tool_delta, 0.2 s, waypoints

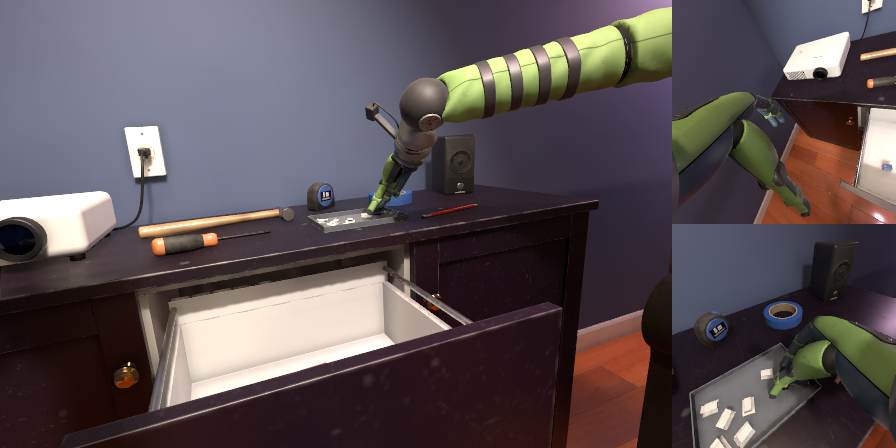R 77 136 729, -47 84 28, 50 0 86, 17, tips 16 18 147, 15 63 143, 7 37 68. L -247 -89 193, 0 100 0, 91 0 -42, 118, tips 15 27 141, 23 -110 144, 6 -110 144. Camera 965, -2 23 97, 100 7 0

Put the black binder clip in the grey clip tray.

R498500505500500500485t499515500i502485495m501500498 L500500500500500500500
